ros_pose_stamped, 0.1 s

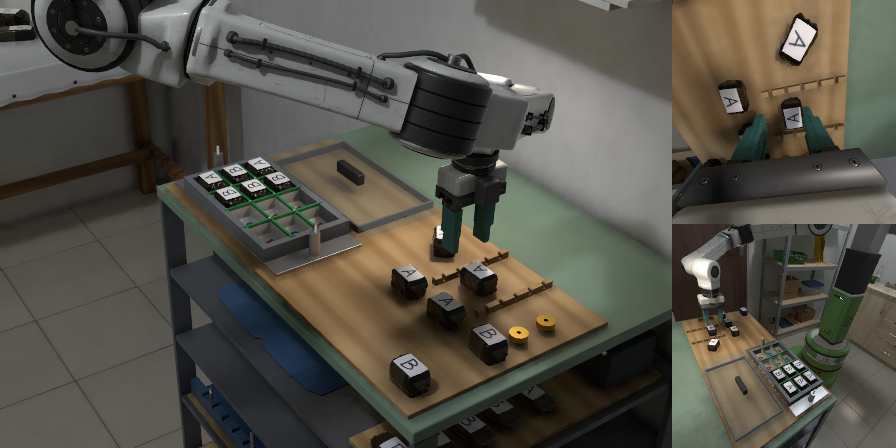R 845 9 94, -1 0 -100, 100 8 -1, 49. Base. Camera 73 -993 871, 41 75 -52, 88 -47 1
pose: {position: {x: 0.8447, y: 0.0091, z: 0.0941}, orientation: {x: -0.678, y: -0.735, z: 0.001, w: 0.004}}
gripper: {position: 0.0494}
base: {forward: 0.0000, left: 0.0000, turn_left: 0.000}

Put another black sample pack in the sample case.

pose: {position: {x: 0.8577, y: -0.0109, z: 0.0745}, orientation: {x: -0.678, y: -0.735, z: 0.001, w: 0.002}}
